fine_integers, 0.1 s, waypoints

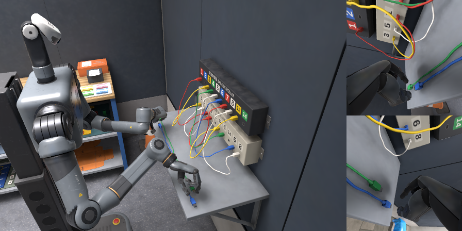R 507 -325 66, 0 -62 -79, 95 -24 19, 10, tips 17 27 123, 25 65 125, 6 44 75, -13 40 67. L 497 222 57, -4 63 -78, -94 -30 -19, 10, tips 17 -28 124, 25 -65 125, 6 -44 75, -13 -40 67. Base. Camera 277 -961 870, 21 81 -55, 96 -28 -4
50676,-32546,6620,20685,15039,-5213,1038,1702,2746,12326,2515,6512,12483,560,4356,7455,-1308,3997,6677,49716,22161,5749,-21069,14372,5569,1016,1690,-2769,12351,2513,-6489,12473,560,-4382,7468,-1312,-4047,6703,0,0,0

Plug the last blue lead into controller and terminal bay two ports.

51000,-32479,4989,20953,14774,-5309,1079,1694,2756,12325,2480,6583,12487,560,4356,7466,-1329,3999,6619,50630,22202,4914,-21483,13890,5879,1057,1745,-2691,12325,2504,-6487,12475,560,-4360,7455,-1329,-4089,6678,79,0,-5
